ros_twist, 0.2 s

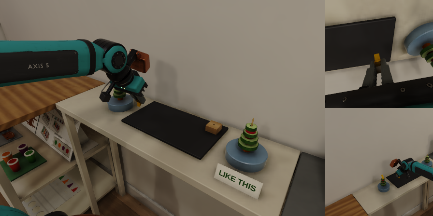R 471 -50 87, 54 -2 -84, 6 100 1, 11. Camera -76 -454 429, 76 43 -49, 48 -87 -3

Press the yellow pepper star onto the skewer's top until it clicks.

twist: {linear: {x: -0.024, y: -0.237, z: 0.056}, angular: {x: -0.03, y: 0.00, z: -0.53}}
gripper: {position: 0.000}
